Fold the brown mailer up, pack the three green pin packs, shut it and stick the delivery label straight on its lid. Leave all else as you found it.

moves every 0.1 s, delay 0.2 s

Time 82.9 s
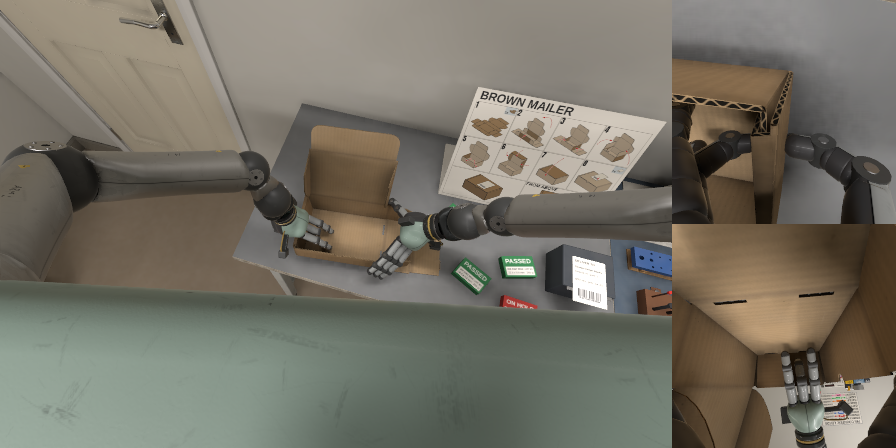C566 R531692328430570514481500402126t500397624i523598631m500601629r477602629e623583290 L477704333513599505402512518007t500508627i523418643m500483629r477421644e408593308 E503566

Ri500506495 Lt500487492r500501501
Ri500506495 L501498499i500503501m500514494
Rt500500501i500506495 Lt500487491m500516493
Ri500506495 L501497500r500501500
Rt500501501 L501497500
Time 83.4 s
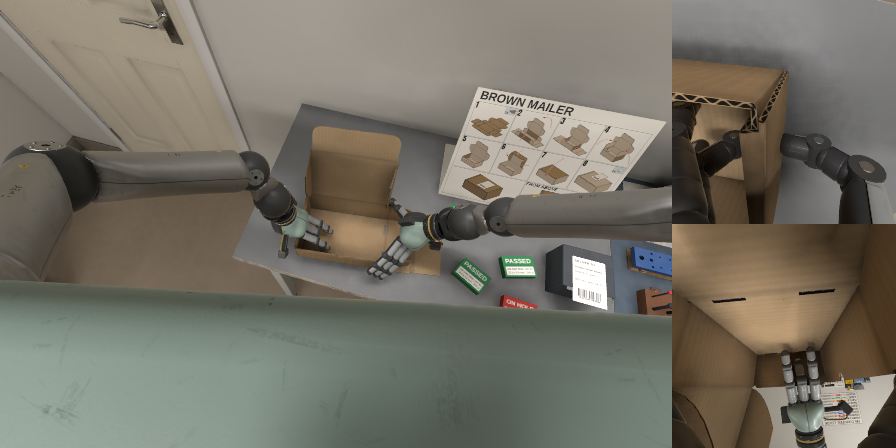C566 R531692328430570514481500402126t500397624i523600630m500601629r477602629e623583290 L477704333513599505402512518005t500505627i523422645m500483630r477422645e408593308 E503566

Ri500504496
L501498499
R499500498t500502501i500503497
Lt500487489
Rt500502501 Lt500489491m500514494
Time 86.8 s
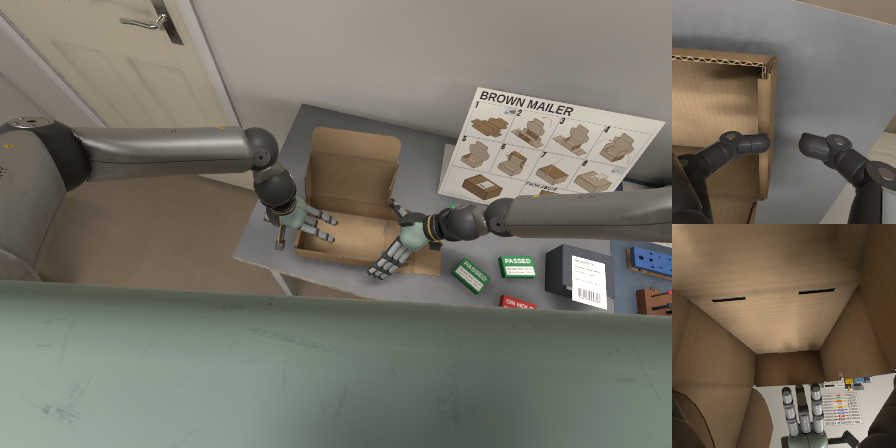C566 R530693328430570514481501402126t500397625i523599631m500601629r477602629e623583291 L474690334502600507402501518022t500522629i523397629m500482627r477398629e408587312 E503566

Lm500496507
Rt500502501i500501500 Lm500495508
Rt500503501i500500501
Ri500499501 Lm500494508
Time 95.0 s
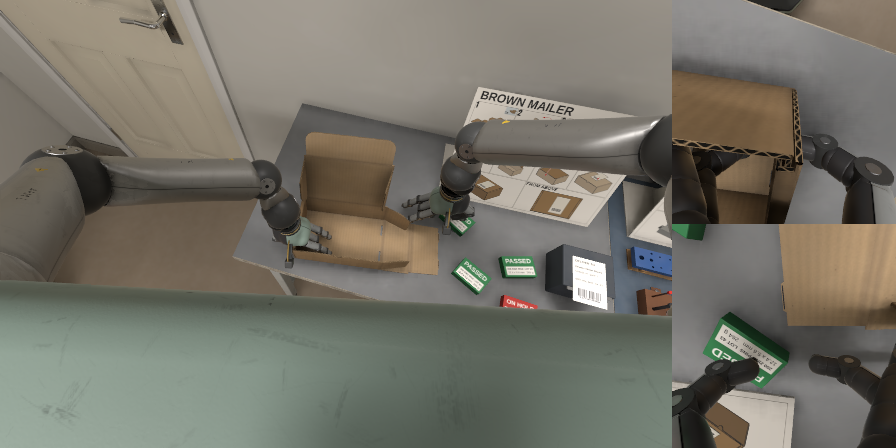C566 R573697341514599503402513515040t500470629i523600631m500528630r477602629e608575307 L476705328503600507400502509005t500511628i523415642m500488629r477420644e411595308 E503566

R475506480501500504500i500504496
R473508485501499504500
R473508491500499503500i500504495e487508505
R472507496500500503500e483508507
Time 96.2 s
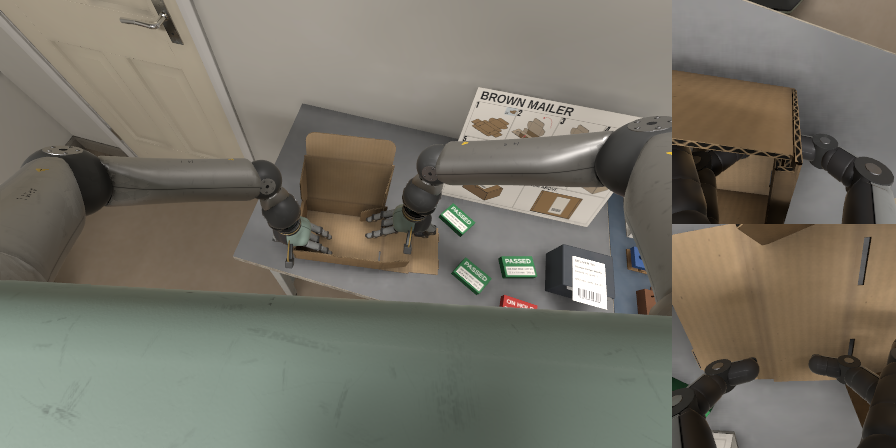C566 R553701332506600504401505515040t500470629i523599632m500528630r477604628e604581307 L476705328503600507400503509005t500511628i523415642m500488629r477420644e412596308 E503566

R539480492r500499501e533479485
R535474487i500503498e532476484
R523473474500500498500r500499500
R511475459499500496500i500504497
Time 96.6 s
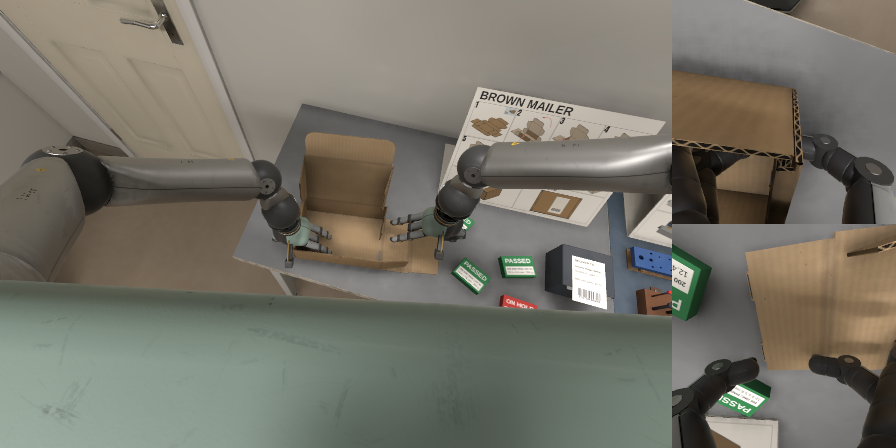C566 R569692328505600505401504515040t500470629i523599632m500528630r477603629e618572300 L476705328503600507400502509005t500511628i523415642m500488629r477420644e411595308 E503566

R501481449499500495500i500502498
R496488445499500495500r500503497e504501496
R493495443499500496500r500504496e497507500
R491499446499500497500i500502498r500504496e493512502
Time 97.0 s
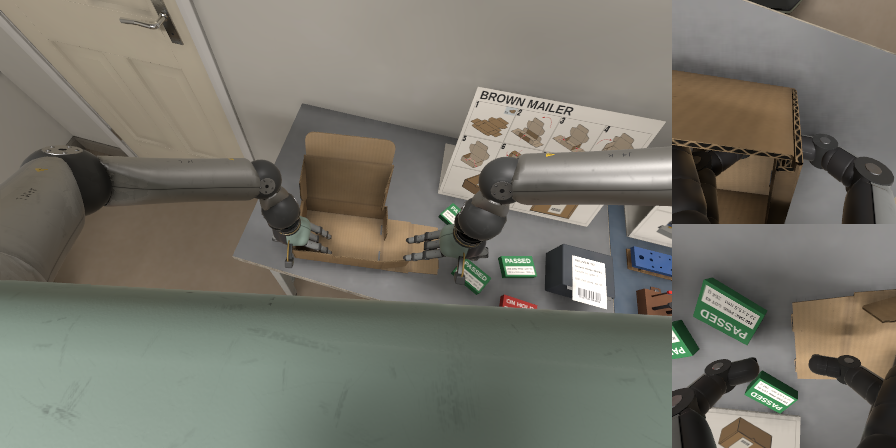C566 R572683307511599504402510515040t500470629i523601630m500528630r477599633e625570295 L476705328503600507400502509005t500511628i523415642m500488629r477420644e411596308 E503566

R494501466i500503497r500504496
R498500489r500504496
Rr500504496 Lt500487491m500519490
hold
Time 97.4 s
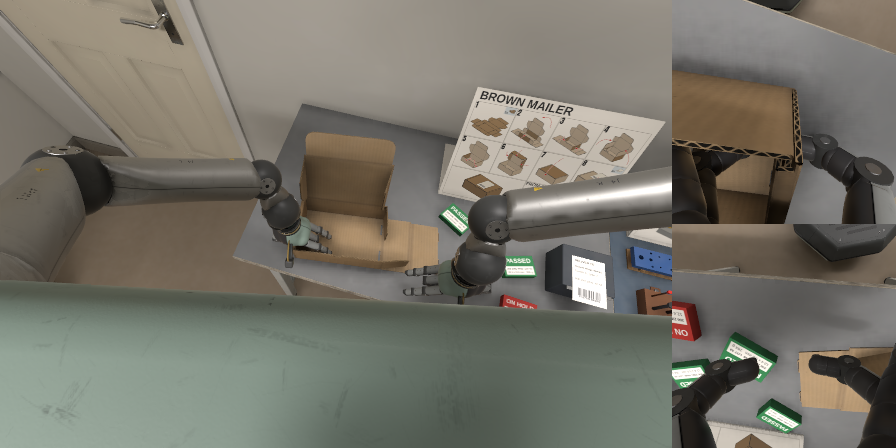C566 R570683292514599504402513515040t500470629i523600631m500528630r477599633e624573295 L476705329503600507400503509005t500511628i523415642m500488629r477420644e411596308 E503566

R500503500
R498519500
R497534500r500504496
R497533506
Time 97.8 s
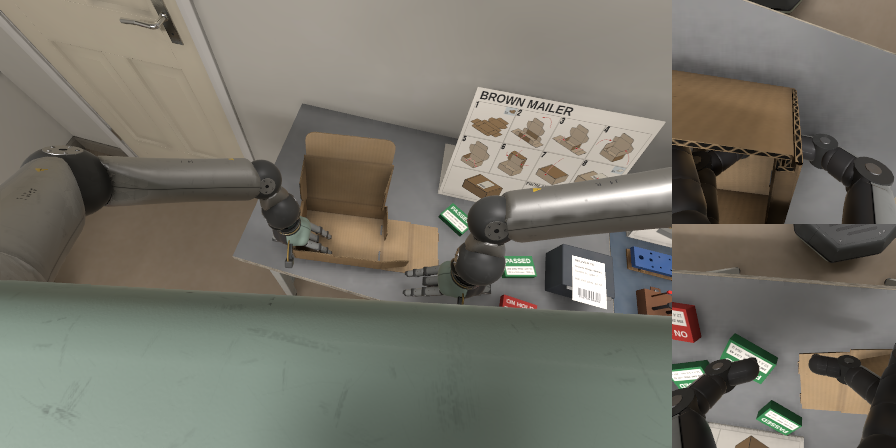C566 R570687293514599503402513515040t500470629i523600631m500528630r477599633e623575295 L476705328503600507400503509005t500511628i523415642m500488629r477420644e411596308 E503566

R498523515
R498509524r500504496e491500508
R497499531e491493512
R492497533
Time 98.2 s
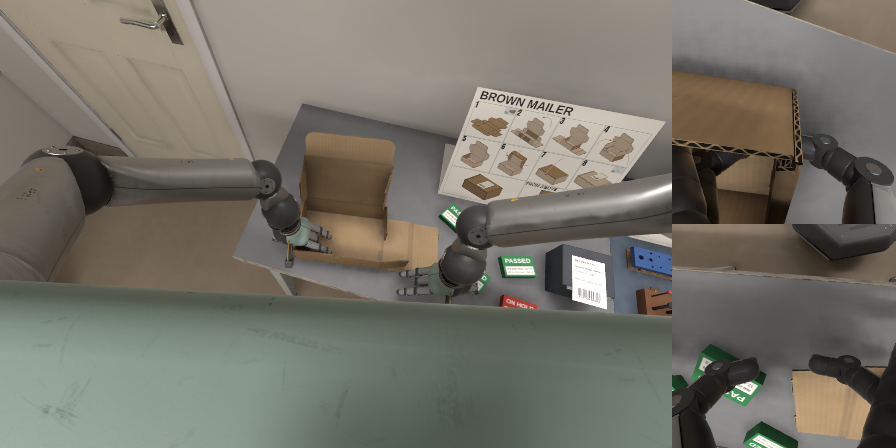C566 R568697299514599503402513515040t500470629i523600631m500528630r477598633e618580297 L476705328503600507400502509005t500511628i523415642m500488629r477420644e411596308 E503566

R487500532501500501500r500506495
R482504530501500504500r500505496
R480507526501500505500r500505495
R476509520501500504500r500504496
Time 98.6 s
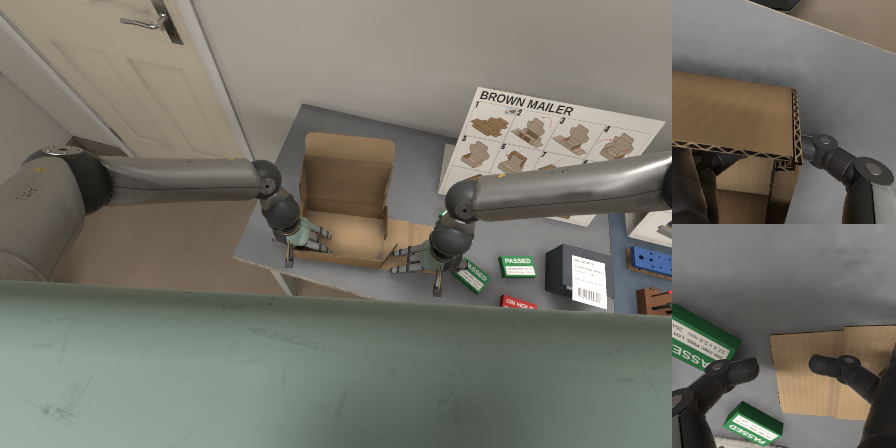C566 R563698312511599504402511514040t500470629i523600631m500528630r477600632e613579302 L476705328503600507400503509005t500511628i523415642m500488629r477420644e411595308 E503566

R473508513501500503500
R471507508501500503500i500504497
R473505500500500502500r500501500e481506509
R477503493i500504496r500500501
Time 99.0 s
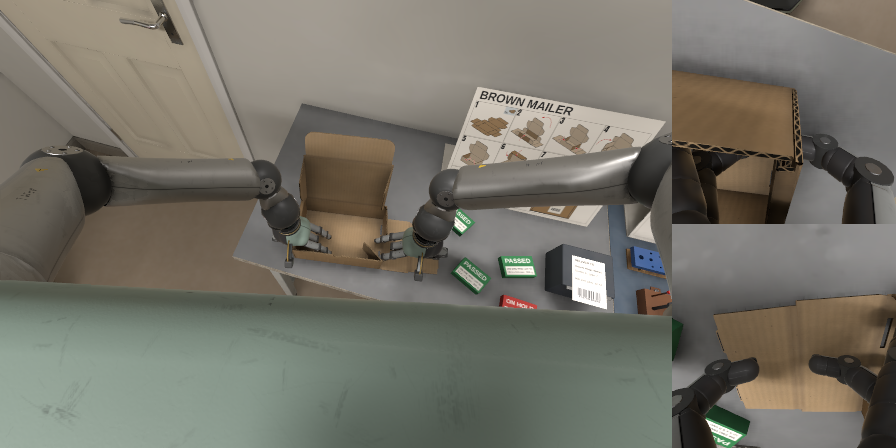C566 R552701319506600505401505514040t500470629i523598633m500528630r477603628e606583305 L476705328503600507400503509005t500511628i523415642m500488629r477420644e411595308 E503566

R484499491
R497486496i500504496
R509473503501499501500i500506494
R519466502502499503500i500505495
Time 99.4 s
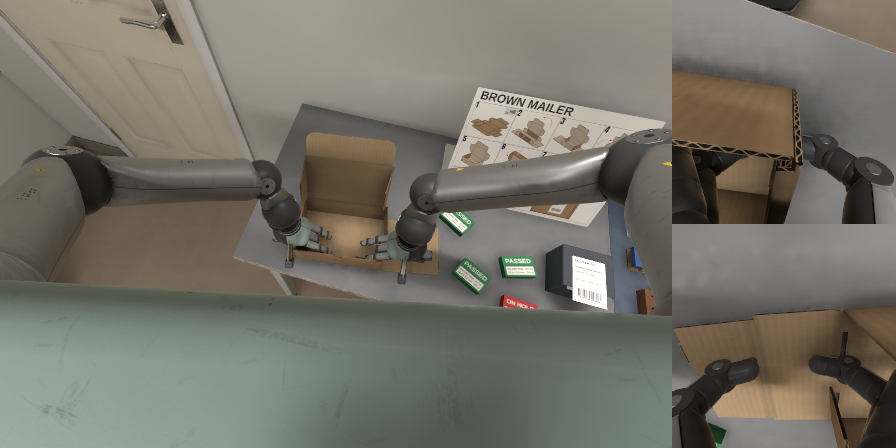C566 R546700317506600504401505515040t500470629i523600631m500528630r477602629e602584307 L476705328503600507400503509005t500511628i523415642m500488629r477420644e411595308 E503566

R526469498502500506500i500504496
R535483498504500508500i500504496
R542500500505499510500i500501500e551486457
R536522501506498510500i500499502e536497462
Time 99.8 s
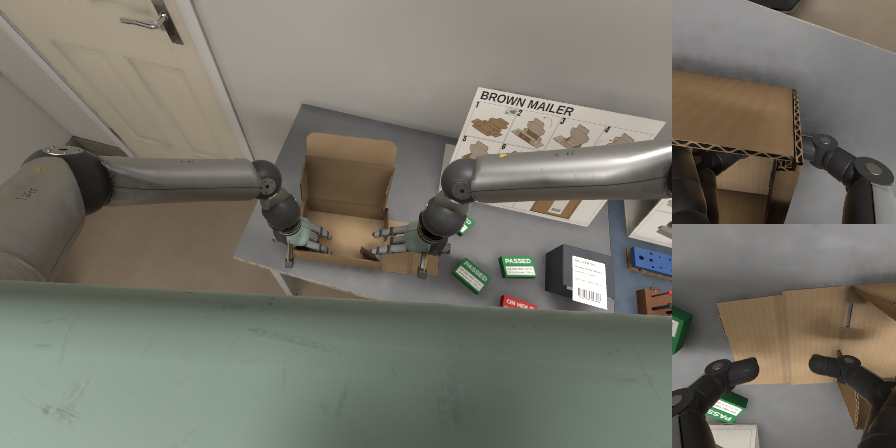C566 R557688318498600509401496514040t500470629i523604627m500528630r477603629e620574298 L476705328503600507400503509005t500511628i523415642m500488629r477420644e411595308 E503566

R526535502506499508500i500497503
R514526501504499504500
Ri500499501
R499501500i500501499
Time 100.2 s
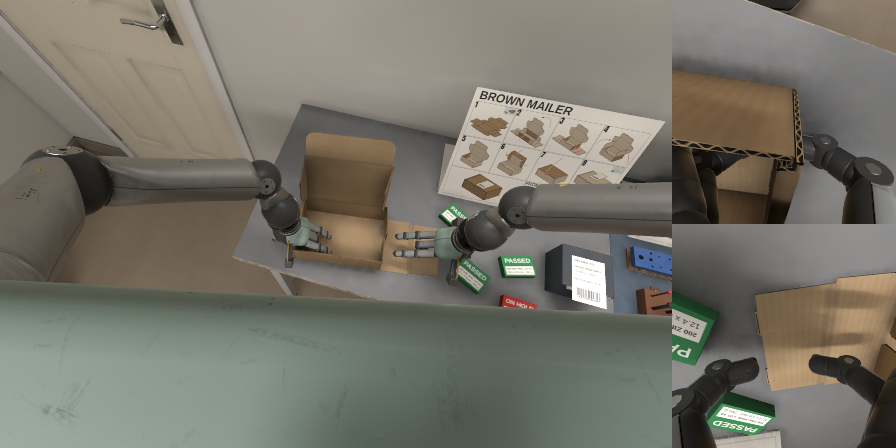C566 R568699319486598516402485512040t500470629i523601630m500528630r477603629e629576286 L476705328503600507400502509005t500511628i523415642m500488629r477420644e411596308 E503566

Ri500503497
R500502499i500502498
R499511499
R496520498i500503497
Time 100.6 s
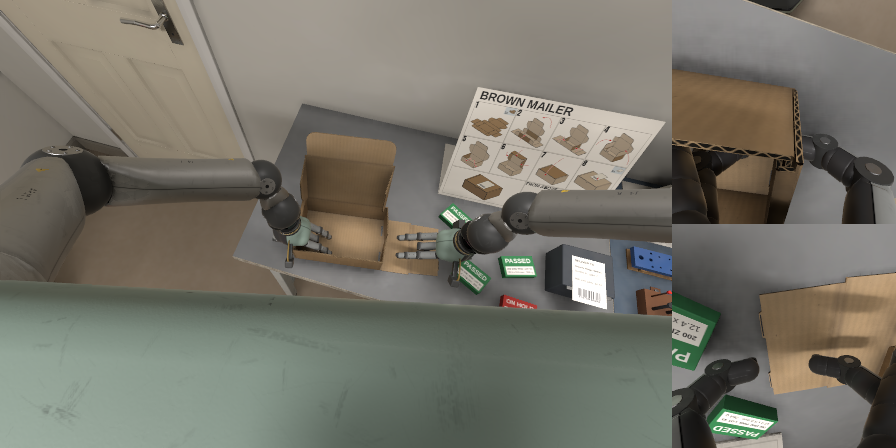C566 R568699319486598516402484511040t500470629i523601631m500528630r477603629e630576286 L476705328503600507400503509005t500511628i523415642m500488629r477420645e411596308 E503566

R495520498
R494514500
R491507501
R488504501500500502500
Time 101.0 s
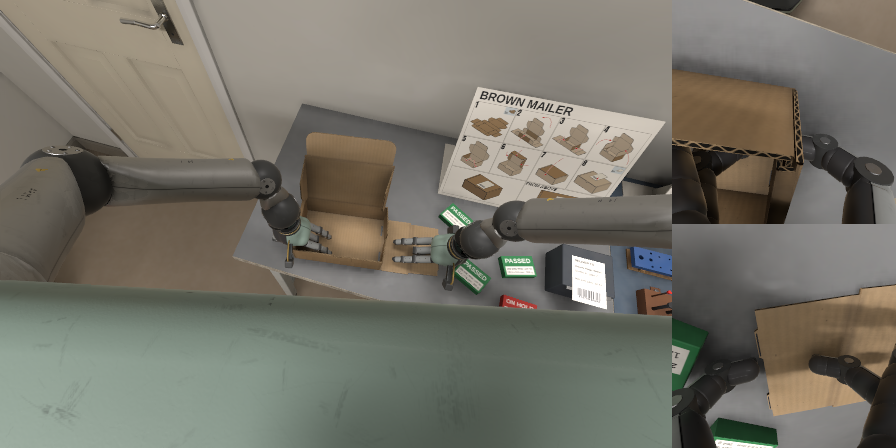C566 R567707319487598516402485512040t500470627i523600631m500528630r477603629e627581288 L476705328503600507400503509005t500511628i523415642m500488629r477420645e411596308 E503566

R490499500501499509500t500500503
R493494499502498517500
R495491499503498519500t500503503
R495489499503498517500t500505502
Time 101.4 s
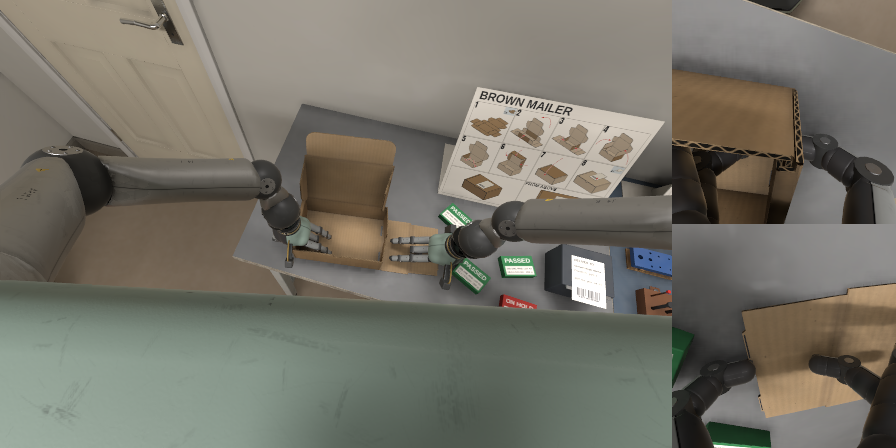C566 R565706319480597516403478511043t500467628i523600631m500528630r477603629e627581287 L476705329503600507400503509005t500511628i523415642m500488629r477420645e411596308 E503566

R494487499503498515500t500507500
R492485500503498513500t500509499
R489483501502498510500t500511498e506492495
R485481501501499508500t500512497
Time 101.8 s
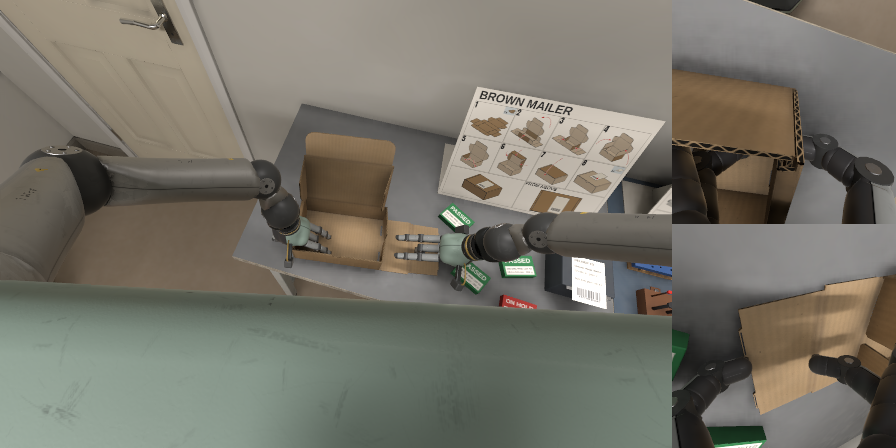C566 R564700319458588519411456507047t500464632i523600631m500528630r477603629e635578277 L475705328503600507400502509005t500511628i523415642m500489629r477420645e410595308 E503566

R479479502501499506500t500514496
R477480502500499503500t500515495
R484482501499500498500t500514496 L501505498t500486490m500517491
R498490499499501493500t500511498
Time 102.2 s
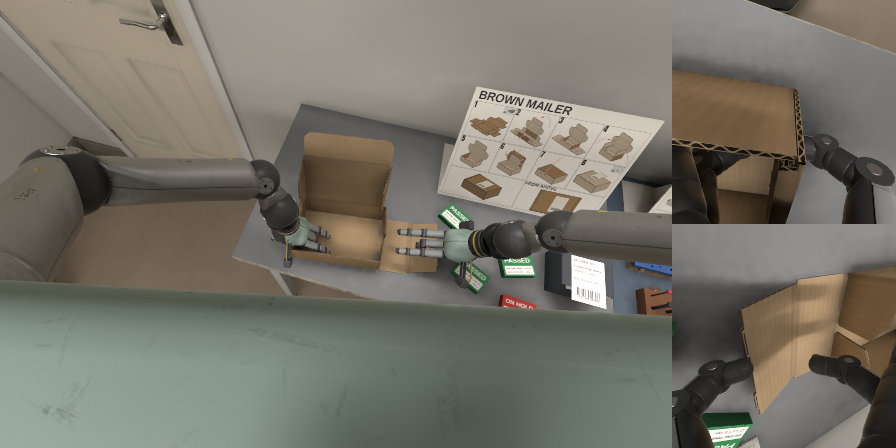C566 R560692320453586519413451505041t500469628i523600631m500528630r477603629e636574276 L475705329503600507400502509005t500511628i523416642m500489629r477420645e410595308 E503566

R514506496498502489500t500506499
R522521495498502487500t500502501
R519530496498502487500t500494502
R511532498498502489500t500492502e483515519
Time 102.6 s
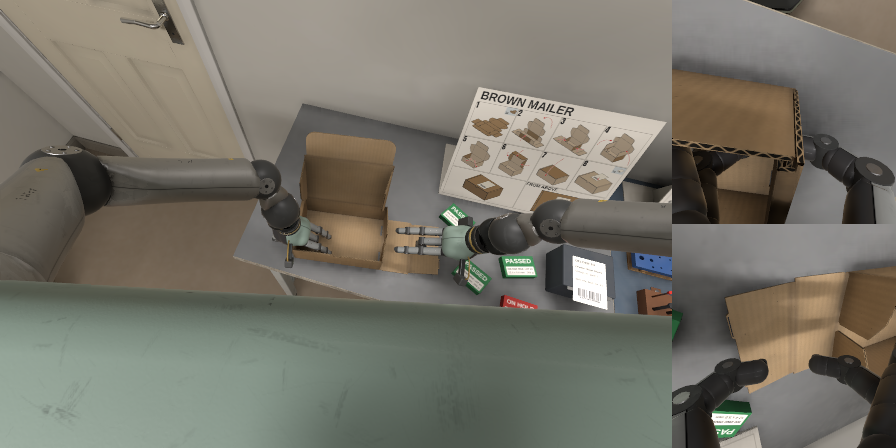C566 R566694319467593518407465508032t500479627i523600631m500528630r477603629e636574278 L476705329503600507400503509005t500511628i523416642m500489629r477420645e411595308 E503566

R504520499499501493500
R500505500500500497500
R500500499
hold
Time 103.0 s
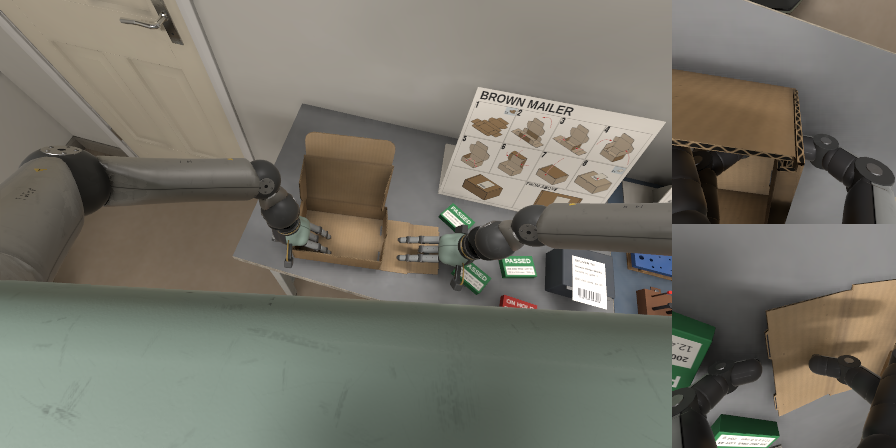C566 R569703318477596517404475510038t500472628i523600631m500528630r477603629e632578282 L476705328503600507400503509005t500511628i523416642m500489629r477420645e411595308 E503566

R499500500
R493505501500500499500
R487509502
R483504503500500501500
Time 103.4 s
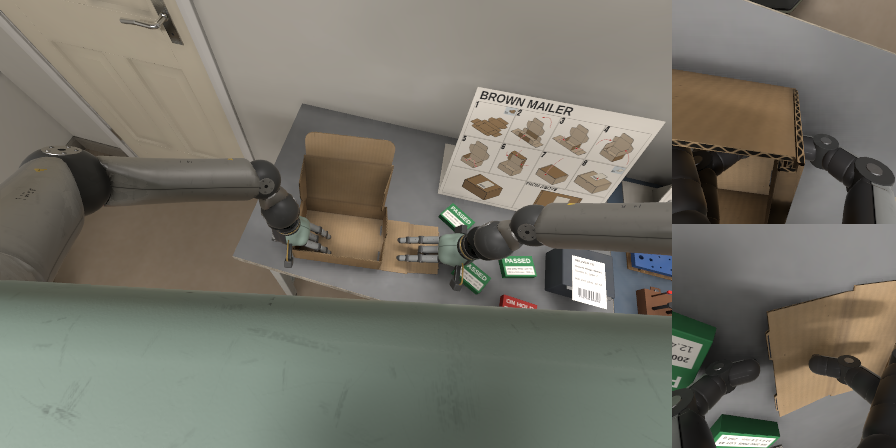C566 R567704319478596517404476510039t500471629i523600631m500528630r477603629e630579284 L476705329503600507400503509005t500511628i523416642m500489629r477420645e411595308 E503566

R482495503501500504500
R482487502502499508500
R482478501504498510500
R481471502505498512500
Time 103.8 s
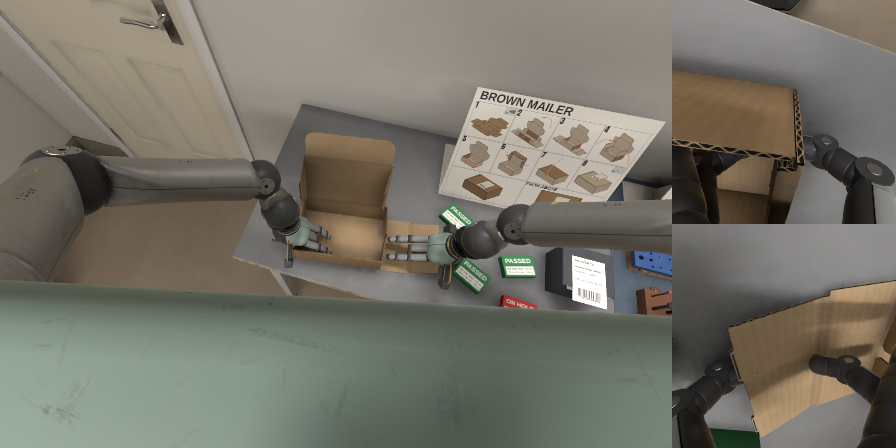C566 R560703320472594518405470510040t500470629i523600631m500528630r477603629e629580284 L476705328503600507400503509005t500511628i523416642m500489629r477420645e411595308 E503566

R479468502504498513500i500502498e511489490
R476468503503498513500i500504497e508489494
R472469503502498512500
R469471504502498510500t500501501i500503497
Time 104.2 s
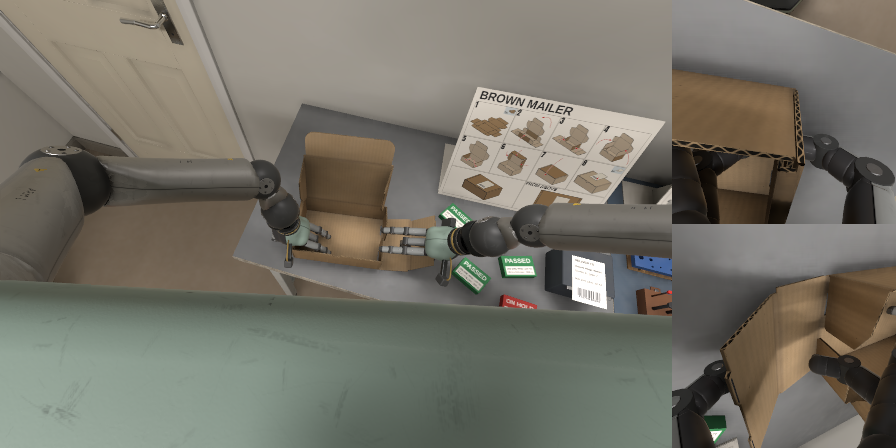C566 R551690321455587522412453505041t500469629i523600631m500528630r477603629e634576280 L476705329503600507400503509005t500511628i523416642m500489629r477420645e411595308 E503566

R467475504502498509500i500501499
R464481504501498507500
R463487505500499504500t500502500
R465494505500500500500e482506523
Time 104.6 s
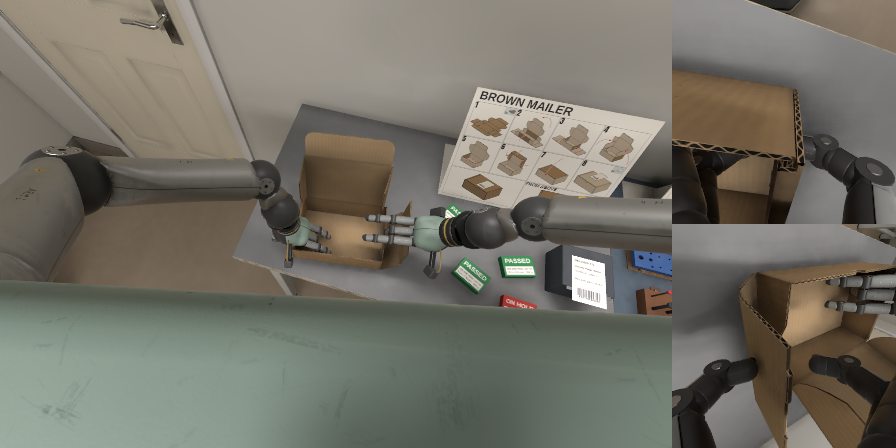C566 R536679323443579523419442501041t500470629i523603629m500528630r477603629e633575282 L476705329503600507400503509005t500511628i523416642m500489629r477420645e411595308 E503566

R466500505500501497500e477509526
R472507504499501494500e474510526
R476513503499501493500e472511525
R482518502499502491500
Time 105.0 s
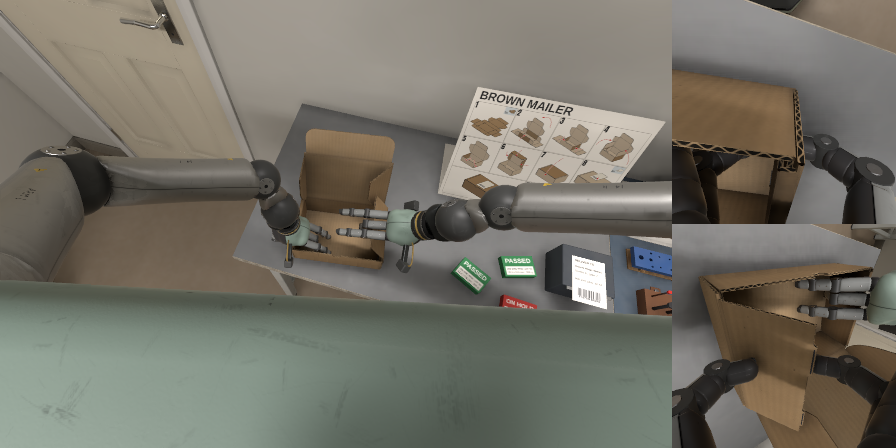C566 R523678325447582522417445502041t500470629i523603629m500528631r477603629e624579292 L476705329503600507400503509005t500511628i523416642m500489629r477420645e410595308 E503566

R491519501499502491500
R511508497
R531497494500500503500t500501501
R544494491501498512500
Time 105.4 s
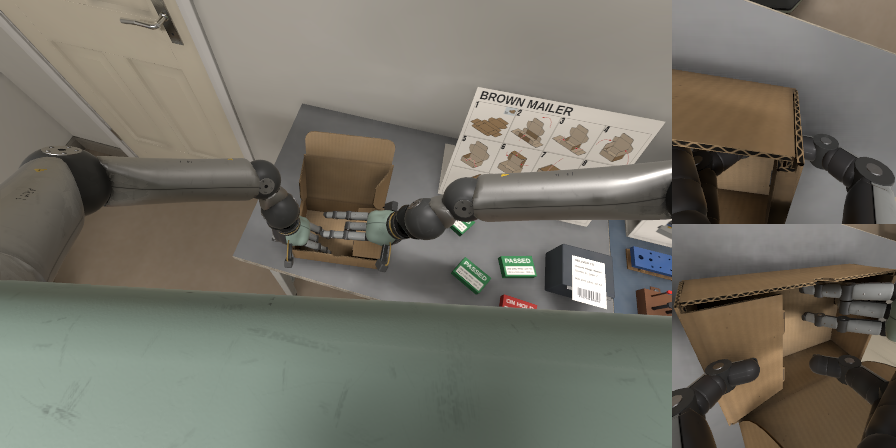C566 R519683326457587522411455504040t500471628i523603629m500528631r477603629e616581298 L476705329503600507400503509005t500511628i523416642m500489629r477420645e411595308 E503566

R546495491502497518500t500499501e542488454
R530497494502498513500t500499500
R511499498
hold
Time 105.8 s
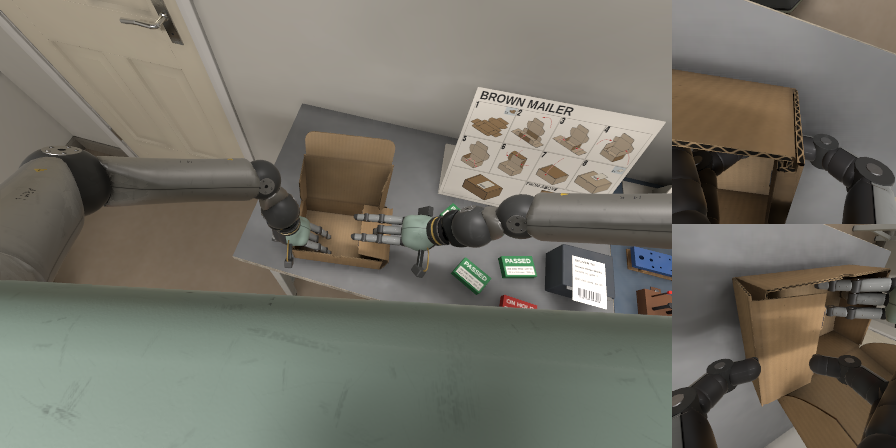C566 R536681323441578522420439501039t500471629i523603629m500528631r477603629e632576282 L475705329503600507400502508005t500511628i523416642m500489630r477420645e410595308 E503566

hold
hold
hold
hold
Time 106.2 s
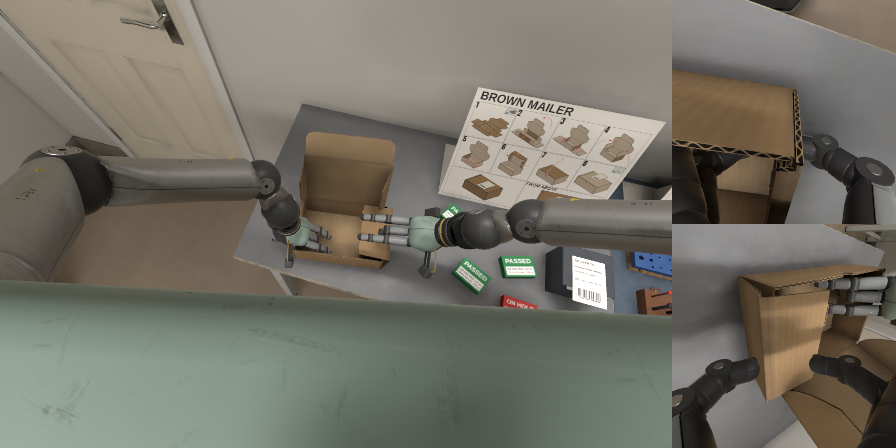C566 R537681323441577522421439501040t500471629i523603629m500528631r477603629e633576281 L476705328503600507400503509005t500511628i523416642m500489630r477420645e411595308 E503566

R501500499
hold
hold
hold
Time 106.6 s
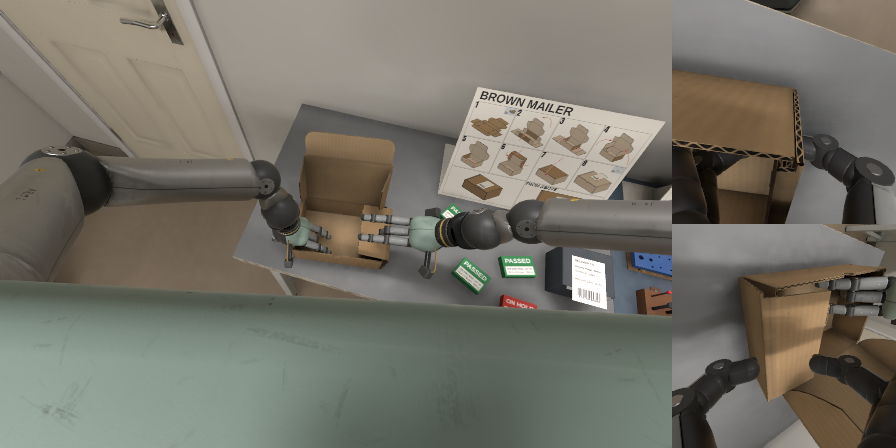C566 R537681322441577522421439501040t500471629i523603629m500528631r477603629e633576281 L476705328503600507400503509005t500511628i523416642m500489630r477420645e411595308 E503566

R501507501498499506500t500504500m500496500
R501515502495498512500t500505500m500495500
R499517502497498514500m500495500
R496515502500499511500t500504500m500495500
R490511501499500501500m500495500
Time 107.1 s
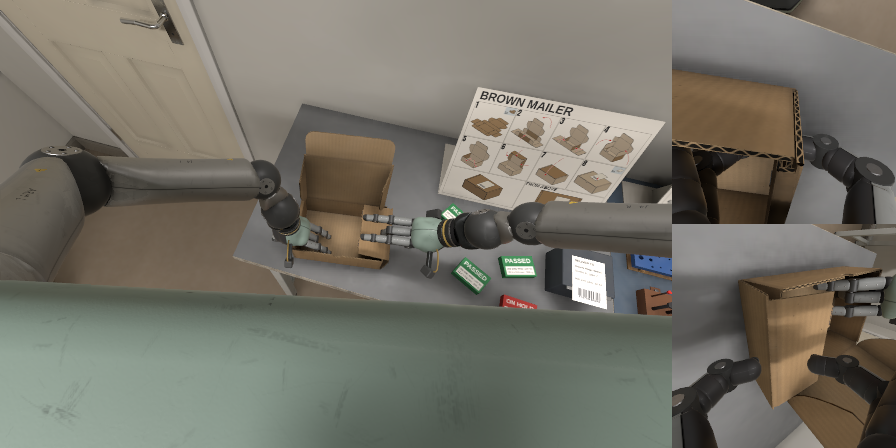C566 R537685323432571518428430502034t500474629i523603629m500525631r477603629e632581281 L476705329503600507400503509005t500511628i523416642m500489630r477420645e411595308 E503566

R485506502497501492500
R488505502497501488500t500503499
R493507500498501486500t500500499i500499501m500498499
R497509500498502486500t500501499i500496503m500494498r500497503
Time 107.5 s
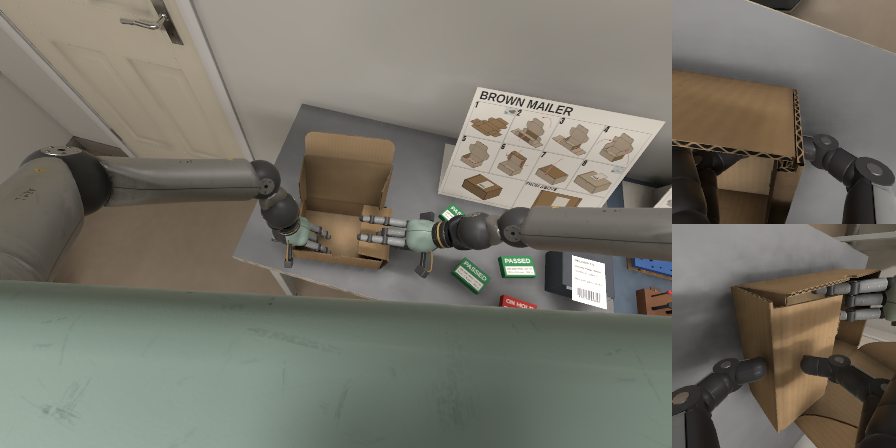C566 R532689324433572516427431504026t500476629i523603629m500521631r477603629e627583285 L476705329503600507400503509005t500511628i523416642m500489630r477420645e411595308 E503566

R498510500498502486500i500495504r500495505e484499520
R499510500498501485500i500495504m500495499r500494505
R499510500497501485500t500500499i500495504r500497502
R500511500497501485500r500498501
